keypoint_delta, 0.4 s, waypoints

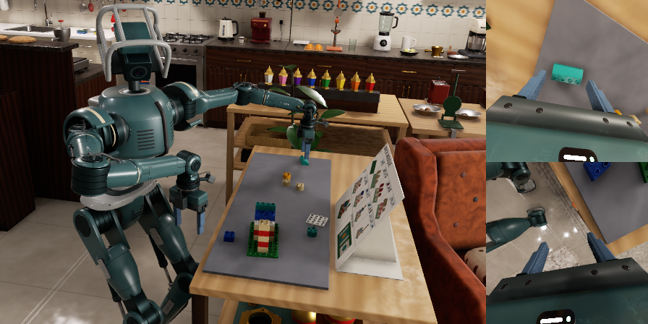R -140 724 1195, 1 100 0, 84 -1 -54, 75. L 304 753 1893, 0 100 0, 3 0 -100, 78. Base. Camera 811, 1 39 92, 100 -3 0

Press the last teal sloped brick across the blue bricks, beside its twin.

R500500500500500500500500500 L499528498501499501499499501 B500500500
